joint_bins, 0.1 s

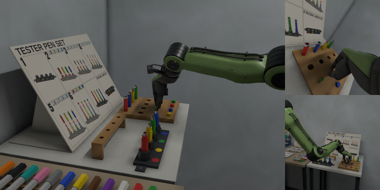R joints 9 34 85 -72 58, 503 -475 890, 3 -5 -100, 55 -83 6, 0, tips 15 38 124, 16 55 126, 7 44 71, -10 40 63. Torso joints 812. Camera 269 366 1208, 31 -90 -31, -94 -34 3

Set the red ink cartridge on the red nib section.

128 128 128 128 128 1 128 128 128 128 128 127 128 128 127 128 128 127 128
